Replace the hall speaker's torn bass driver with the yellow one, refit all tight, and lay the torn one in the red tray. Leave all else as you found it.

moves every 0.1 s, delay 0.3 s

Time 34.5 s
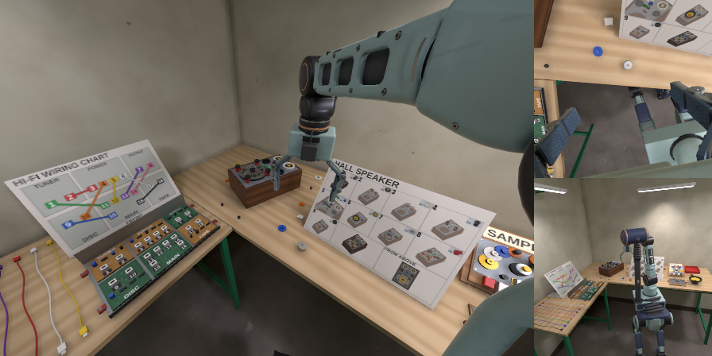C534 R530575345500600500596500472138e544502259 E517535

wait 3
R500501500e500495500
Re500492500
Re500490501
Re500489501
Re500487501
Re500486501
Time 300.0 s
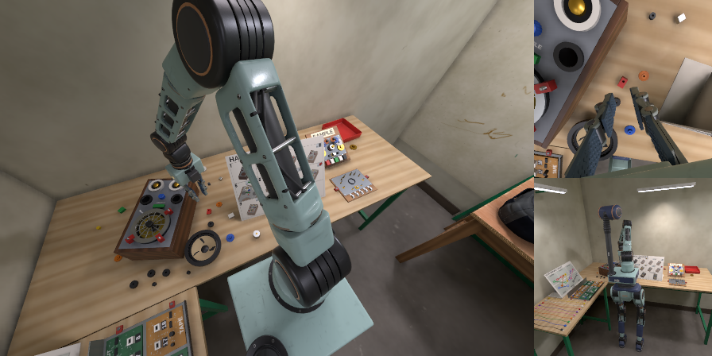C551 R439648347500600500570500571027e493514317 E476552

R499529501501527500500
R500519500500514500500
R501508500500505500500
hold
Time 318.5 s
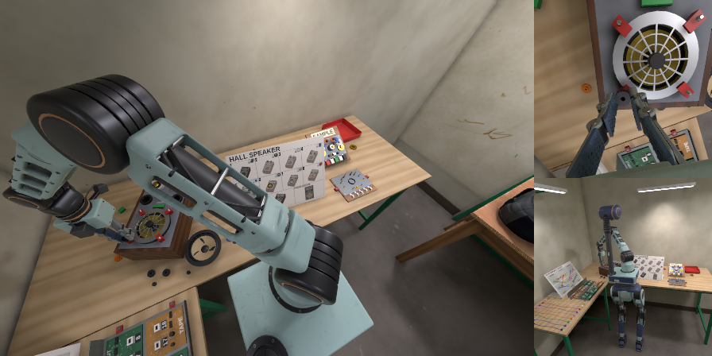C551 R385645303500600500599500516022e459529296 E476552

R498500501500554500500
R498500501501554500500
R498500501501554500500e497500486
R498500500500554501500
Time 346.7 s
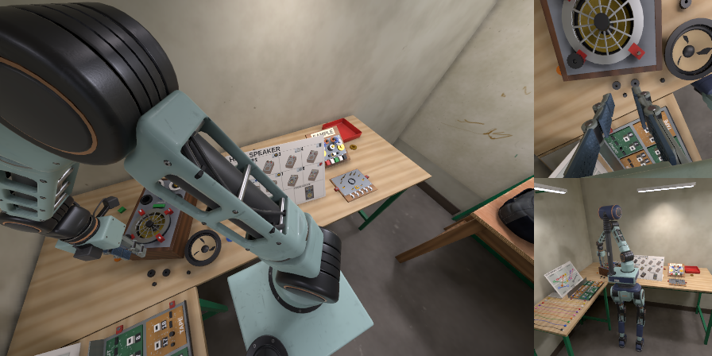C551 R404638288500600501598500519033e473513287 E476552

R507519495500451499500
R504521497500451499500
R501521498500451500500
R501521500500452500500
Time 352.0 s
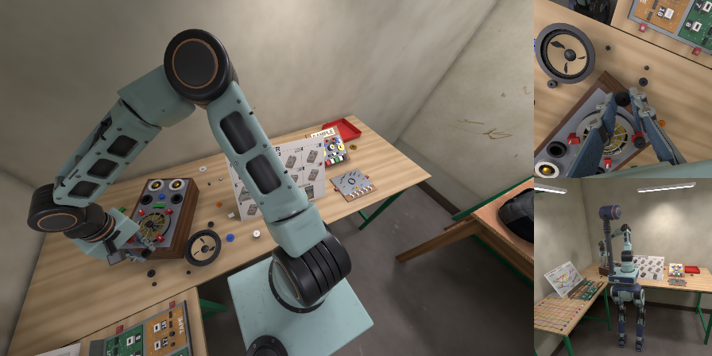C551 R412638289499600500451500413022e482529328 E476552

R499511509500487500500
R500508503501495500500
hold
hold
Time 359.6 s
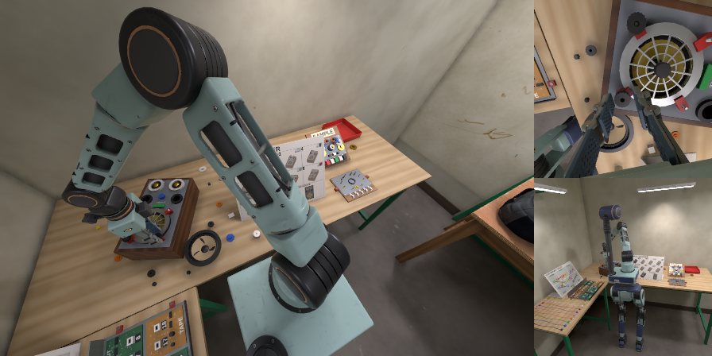C551 R411645305500600500445500583033e479519312 E476552

R501500500500447500500
R500501500500446500500
R500501500500447500500
R500500500500446500500
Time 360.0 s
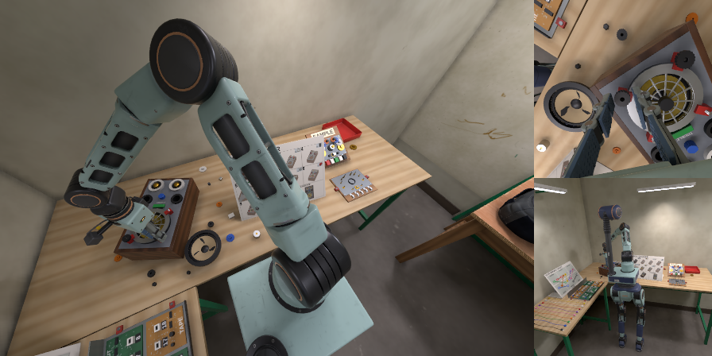C551 R411645305500600500401500516033e481523321 E476552

R500500500500446500500e504517519
R500500500500446500500
R500500500500447500500
R500500499500446500500
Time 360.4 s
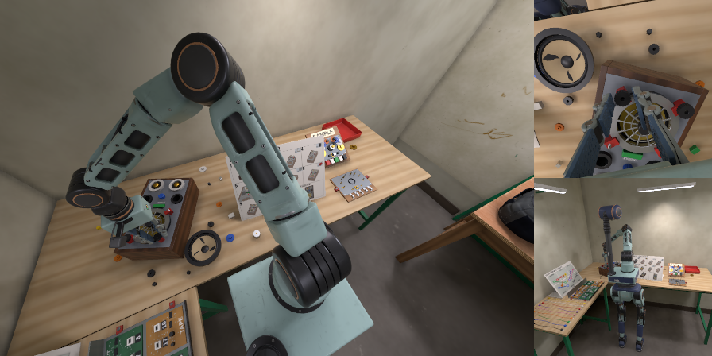C551 R411645304500600500421500439033e483529328 E476552

R500501499500447500500
R500501500500458500500
R501500500500480500500e501508506
hold
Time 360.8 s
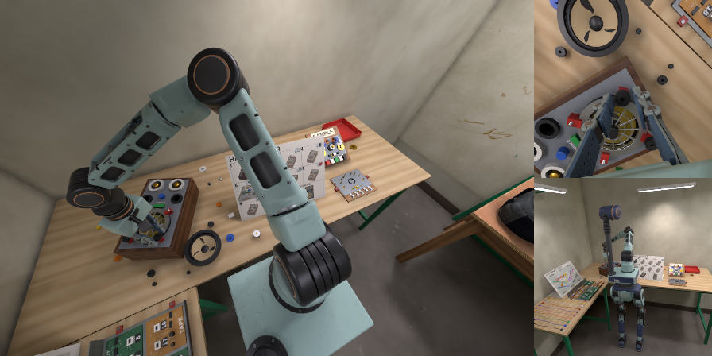C551 R411645304500600500489500401033e484536336 E476552

R500500500
hold
R500500500500501500480
hold
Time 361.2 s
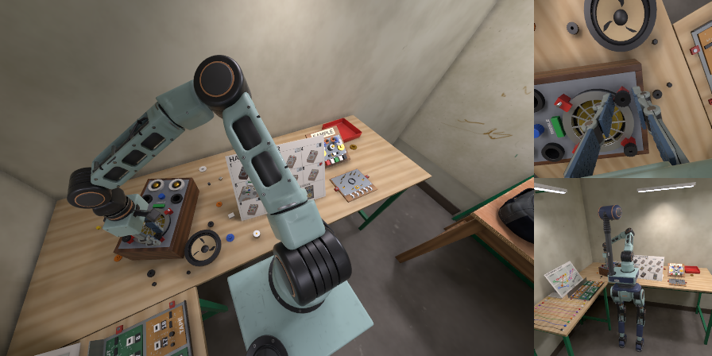C551 R412645304500600500517500402033e485539339 E476552

hold
hold
hold
hold
R500500500500512500500
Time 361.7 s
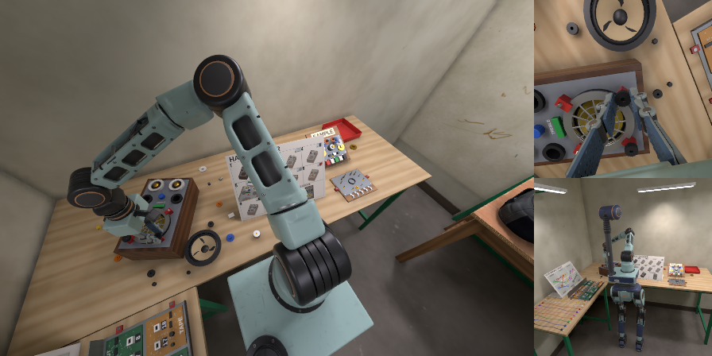C551 R412645304500600500517500401023e485539338 E476552

R500500500500533500500
R500500500500549500500
R500500500500553500500
R500500500500553500500e497486486
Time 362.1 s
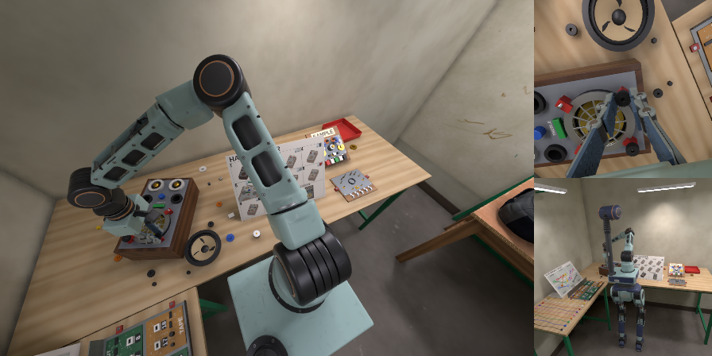C551 R412645304500600500510500400023e485539338 E476552

R500500500500554500500
R500500500500554500500
R500500500500554500500
R500500500500554500500
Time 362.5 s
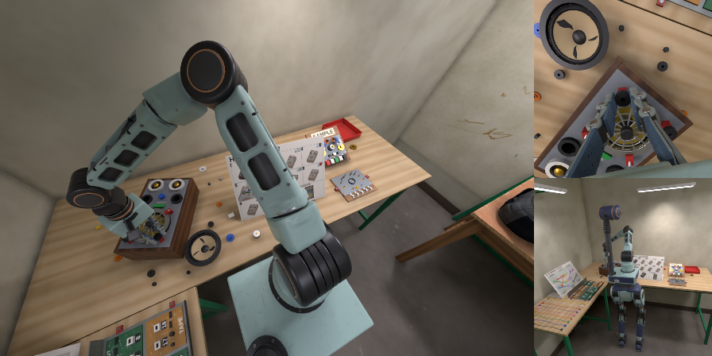C551 R412645305500600500438500421023e483532332 E476552

R500500500500554500500
R500500500500554500500e497489484
R500499500500554500500
R500499500500554501500
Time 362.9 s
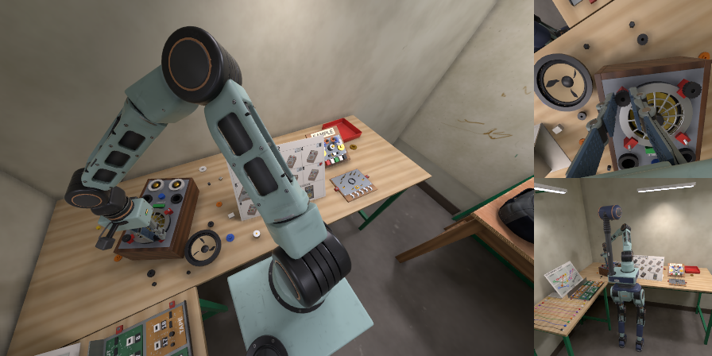C551 R412645304500600500402500481023e482526324 E476552

R500499500500554501500
R500499500500554500500
R500499500501554500500
R500499500501553500500
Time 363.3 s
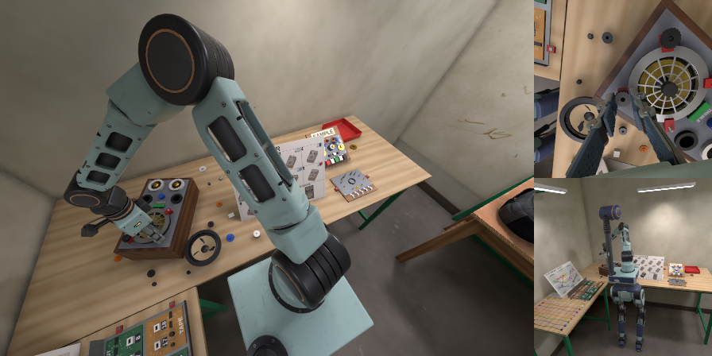C551 R412645304500600500419500558023e480521316 E476552

R500499500500554500500
R500499500500554500500
R500499500500553500500
R500499500500554500500e496496486
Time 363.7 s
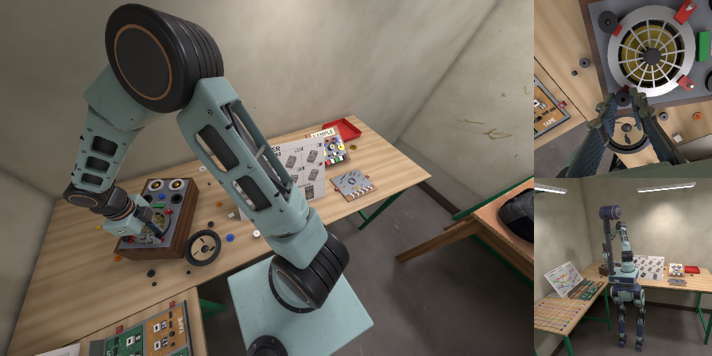C551 R412645304500600500497500600023e478517308 E476552

R500499500500553500500
R500499500500553500500
R500499500500553500500
R500499500500554500500
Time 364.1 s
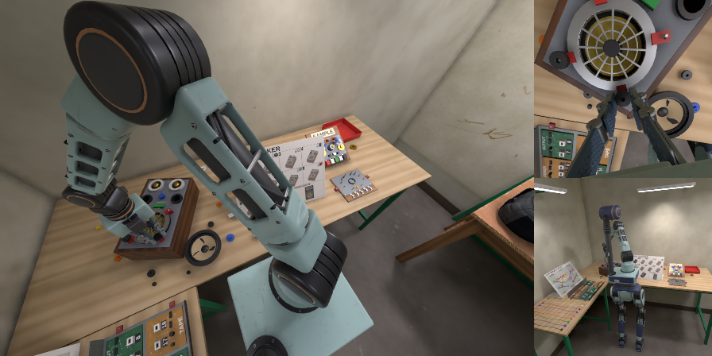C551 R412645305500600500563500577023e476515301 E476552

R500499500500553500500
R500499500500553501500
R500499500500554501500
R500499500500554500500
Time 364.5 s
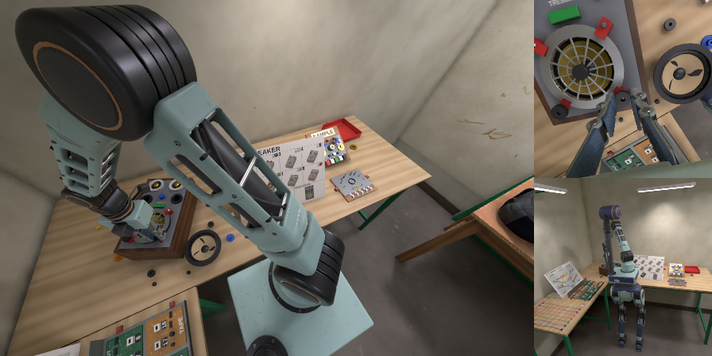C551 R412646305500600500600500507023e474514294 E476552

R500499500500555500500
R500499500500554500500
R500499500500553500500
R500499500500541500500e498500490
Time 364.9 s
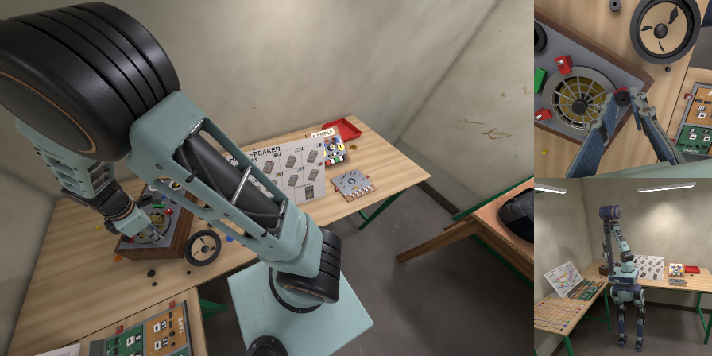C551 R412646305500600500567500426023e472514287 E476552

R500498500500520500500
hold
hold
R500498500500500500500
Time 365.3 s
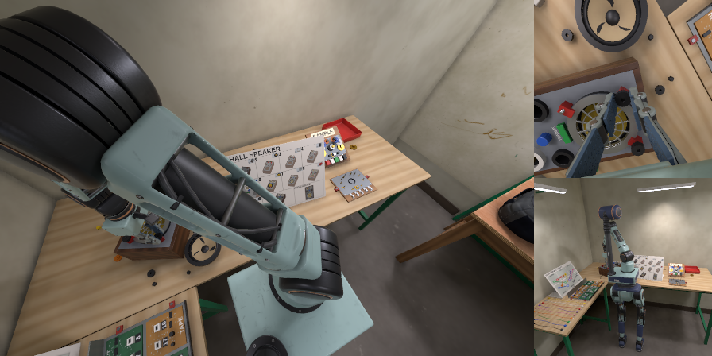C551 R412646305500600500499500400023e470514281 E476552

hold
R500498500500500500510
hold
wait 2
R500501499500488500500
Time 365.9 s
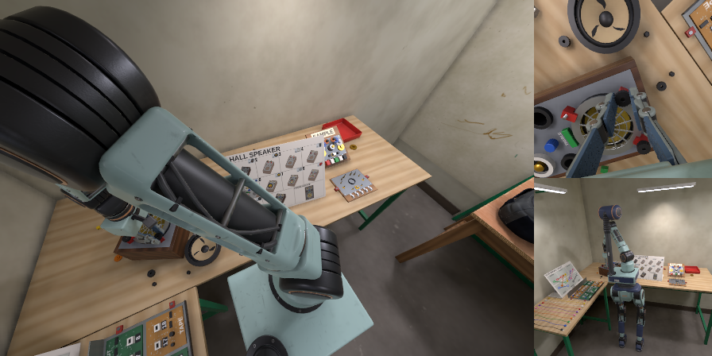C551 R412646305500600500494500400023e470514280 E476552

R500501499500466500500
R501500501500451500500
R500500501500447500500
R500500500500447500500
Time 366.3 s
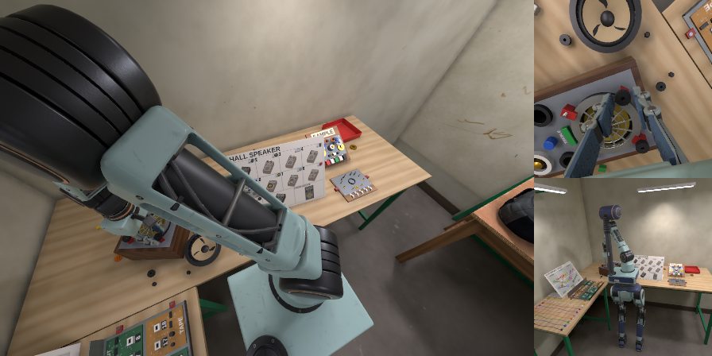C551 R412645304500600500501500400033e470514281 E476552

R500500500500446500500
R500500500500446500500
R500500500500447500500
R500501500500446500500
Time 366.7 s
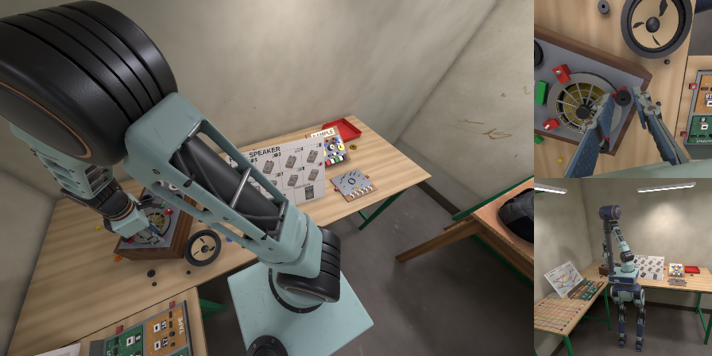C551 R412645305500600500570500429033e472514287 E476552

R500500500500446500500e505503519
R500500500500446500500
R500500500500446500500
R500501500501446500500
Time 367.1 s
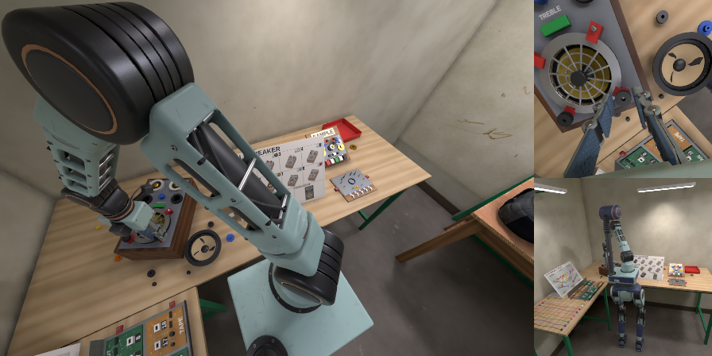C551 R412645305500600500600500503033e474514294 E476552

R500500500501447500500
R500500500500447499500
R500500500500447499500
R500501500500446500500e505507521
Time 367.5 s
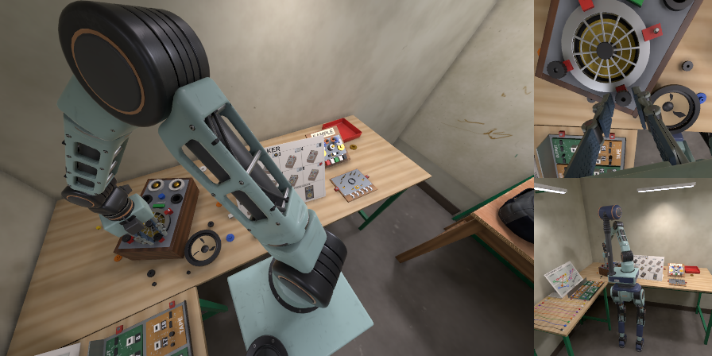C551 R412645305499600500567500575033e476515301 E476552

R500500500500446500500
R500500500500447500500
R500500500500447500500
R500501500500446500500
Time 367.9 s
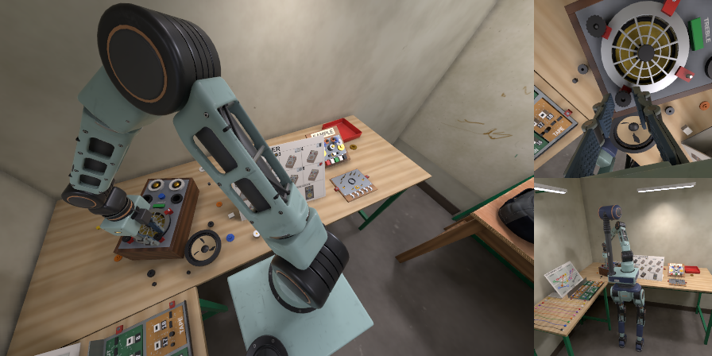C551 R412645304500600500492500600033e478518309 E476552

R500500500500446500500
R500500499500446500500
R500500500500447499500
R500501500500446499500e504515521
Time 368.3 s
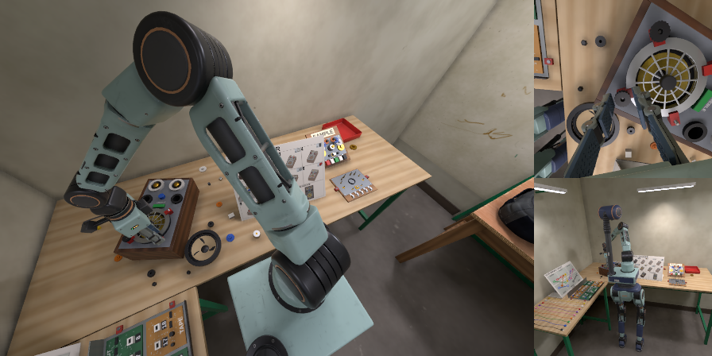C551 R412645305500600500422500563033e480521317 E476552

R500501500500446500500
R501501500500446500500
R500500500500447500500
R499500500500447500500
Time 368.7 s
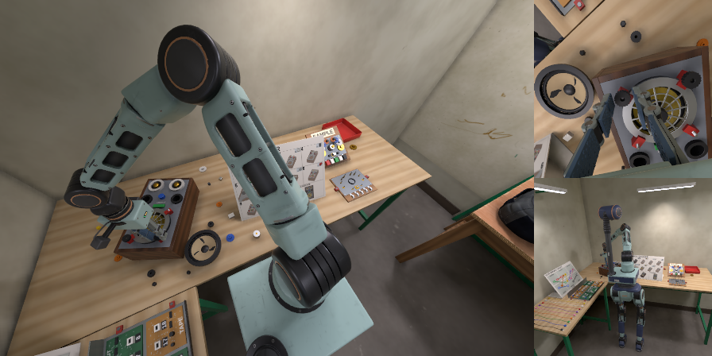C551 R411645304500600500401500486033e482527325 E476552

R500500500500447500500
R501500500500445500500e504518517
R500501500500446500500
R500501500500458500500
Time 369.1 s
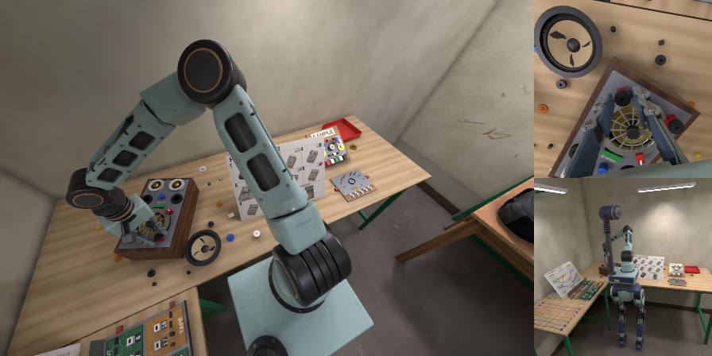C551 R411645304500600500434500425033e483533332 E476552

R500500500500480500500
hold
hold
R499500500500501500480
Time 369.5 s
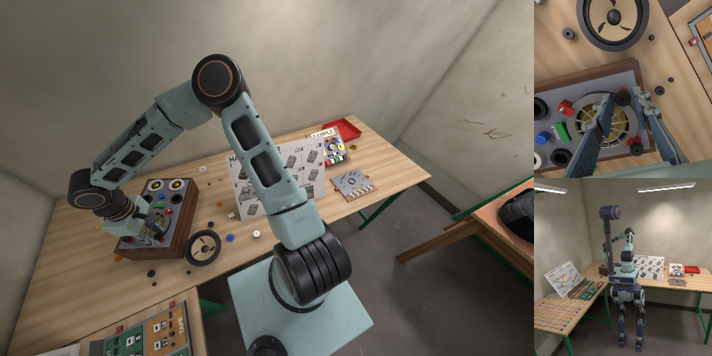C552 R411645304500600500512500401033e484539338 E476552

hold
hold
hold
hold
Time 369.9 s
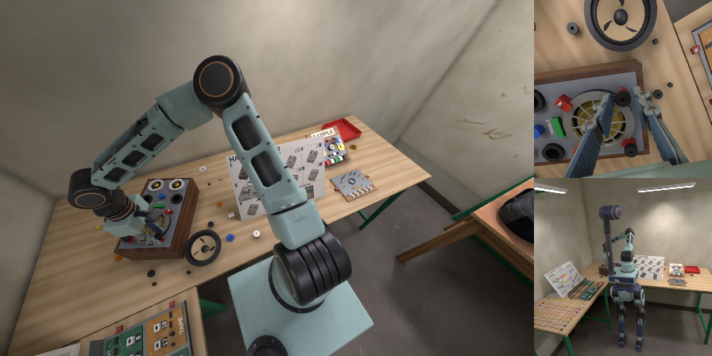C551 R411645304500600500517500401032e484540338 E476552

hold
R500500500500503500500
R500500500500522500500
R500500500500543500500
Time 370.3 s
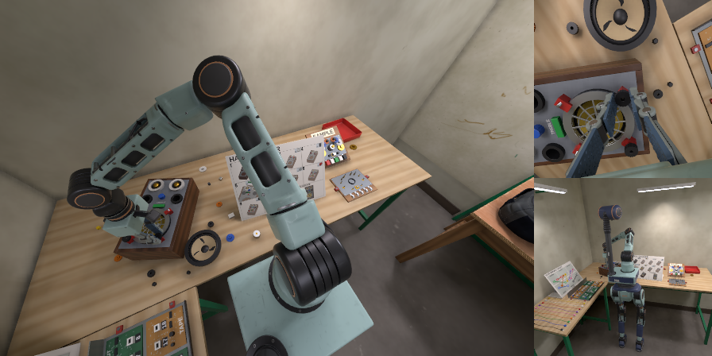C551 R411645304500600500517500401023e484539338 E476552

R500500500500552500500e498486488
R500500500500554500500
R500500500500554500500
R500500500500554501500
